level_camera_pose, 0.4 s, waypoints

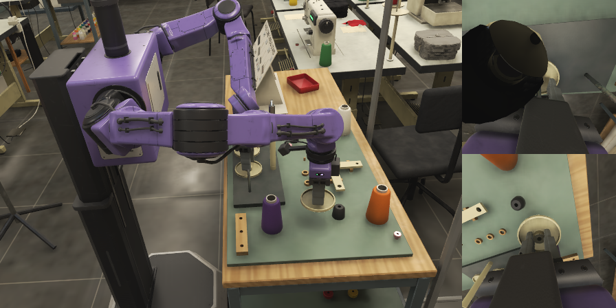R 171 671 755, 1 100 0, -19 0 -98, 23. L -3 729 1001, 0 100 0, -25 0 -97, 38. Base. Camera 1589, -4 57 82, 100 8 0
R543668439501600500481500402023 L499682500500600500475500403038 B500500500

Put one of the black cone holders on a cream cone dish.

R524661456500600500510500400000 L500660505501600500482500402041
